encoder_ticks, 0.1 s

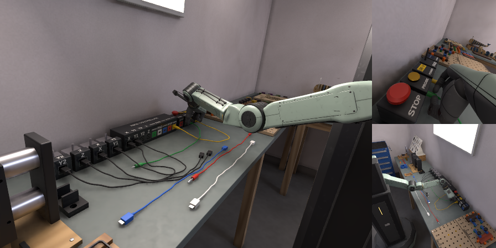R joints 105 57 42 -37 -75 84, -237 -765 27, -8 -29 -95, -100 3 7, 1, tips 21 42 128, 24 69 131, 8 54 76, -13 52 68. Torso joints 468. Base. Camera 753 -140 425, -79 -52 -33, -57 81 9
3238,2696,2530,1625,1193,3005,1,21,42,128,24,69,131,8,54,76,-13,52,68,468,0,0,2048

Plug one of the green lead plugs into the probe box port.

3238,2657,2649,1645,1141,2934,5,21,38,128,24,74,130,8,53,78,-13,51,69,468,0,0,2048
